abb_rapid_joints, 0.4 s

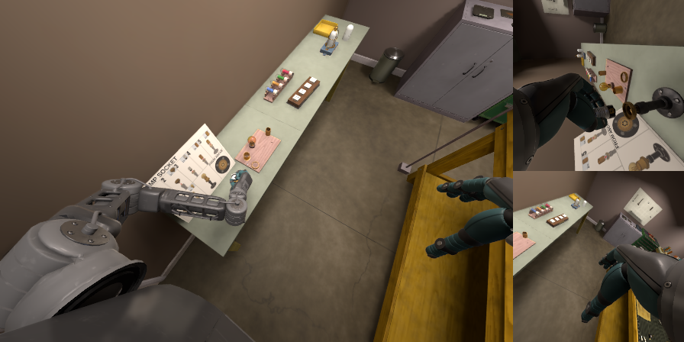R joints 104 60 -69 131 82 -98 69, 421 -185 1467, 0 0 -100, 100 0 0, 96, tips 15 -12 123, 21 106 124, 4 106 125, -13 107 122. L joints 10 46 -61 119 -30 -93 35, 404 282 1039, 17 78 -60, -98 21 0, 21, tips 15 -27 124, 23 -63 125, 6 -63 125, -10 -43 56. Torso joints 606. Base. Camera 210 35 1748, 35 24 -91, 57 -82 0
T_ROB_R: MoveAbsJ [104.0,59.8,-69.5,131.5,81.7,-97.7,69.0], vmax, fine, tool0;
T_ROB_R: g_MoveTo 96.0;
T_ROB_R: Set_thumb [14.9,-12.0,123.1];
T_ROB_R: Set_index [21.1,105.6,124.2];
T_ROB_R: Set_middle [3.9,106.3,125.3];
T_ROB_R: Set_ring [-12.6,106.7,121.6];
T_ROB_L: MoveAbsJ [10.4,45.5,-61.1,119.0,-30.5,-92.9,34.6], vmax, fine, tool0;
T_ROB_L: g_MoveTo 21.3;
T_ROB_L: Set_thumb [14.9,-27.0,124.3];
T_ROB_L: Set_index [23.4,-63.0,125.0];
T_ROB_L: Set_middle [5.9,-63.5,125.0];
T_ROB_L: Set_ring [-9.9,-42.8,55.8];
Set_torso [605.8];
Set_base [0.0,0.0,0.0];

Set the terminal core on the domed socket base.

T_ROB_L: MoveAbsJ [10.0,44.9,-61.4,116.7,-31.2,-91.5,35.8], vmax, fine, tool0;
T_ROB_L: g_MoveTo 6.5;
T_ROB_L: Set_thumb [16.1,-44.6,119.2];
T_ROB_L: Set_index [21.9,-54.9,123.1];
T_ROB_L: Set_middle [5.6,-53.8,121.3];
T_ROB_L: Set_ring [-9.9,-42.8,55.7];
Set_base [-0.4,0.0,0.0];
